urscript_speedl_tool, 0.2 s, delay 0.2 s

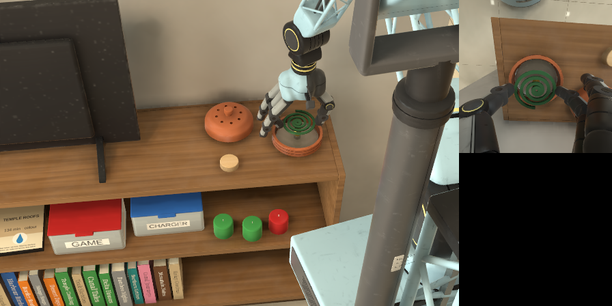R 148 1285 1297, -1 100 0, -100 -1 -9, 79, tips 0 -53 176, 30 95 176, 0 49 178, -30 95 176. Base. Camera 1358, -2 73 68, 100 2 0

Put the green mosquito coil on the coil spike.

speedl(in_tool([0.002, -0.003, 0.025, 0.00, 0.00, 0.00]), a=5)
rq_move(148)
set_thumb([0.000, 0.000, 0.000])
set_index([0.000, 0.000, 0.000])
set_middle([0.000, 0.000, 0.000])
set_ring([0.000, 0.000, 0.000])
set_base([0.000, 0.000, 0.00])
